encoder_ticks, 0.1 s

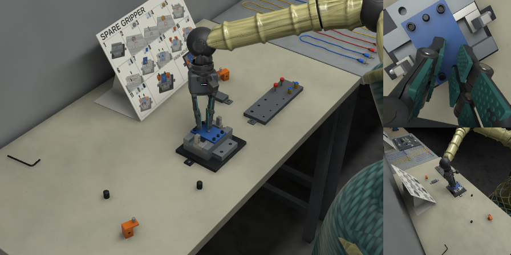R joints 116 48 50 91 -55 -75 -108, 761 -312 85, -21 20 -96, 68 73 0, 17. Torso joints 613. Base. Camera -110 747 1164, 51 -59 -63, -75 -66 0
3372,2589,2617,3085,1425,1192,821,17,613,0,0,2048

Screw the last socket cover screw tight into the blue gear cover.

3362,2580,2627,3076,1410,1158,707,0,613,0,0,2048
